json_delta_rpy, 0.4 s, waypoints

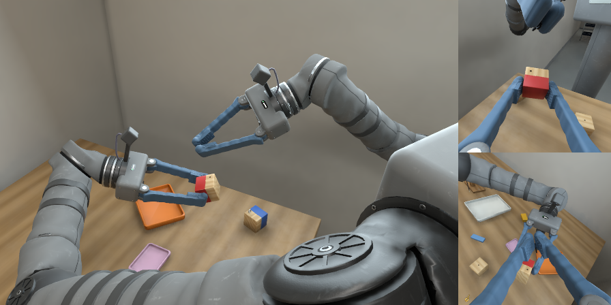R 479 119 266, 31 83 -47, 91 -12 38, 1. L 484 121 157, -53 -82 -23, -82 56 -10, 38. Camera -35 401 672, 68 -45 -58, -54 -84 3

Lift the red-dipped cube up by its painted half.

{"right": {"position": {"x": 31.1, "y": 23.8, "z": 39.8}, "rotation": {"roll": 15.9, "pitch": 4.9, "yaw": -12.1}, "grip": 0.00}, "left": {"position": {"x": 28.5, "y": 6.2, "z": 63.5}, "rotation": {"roll": -14.0, "pitch": 5.6, "yaw": 4.4}, "grip": 0.00}}
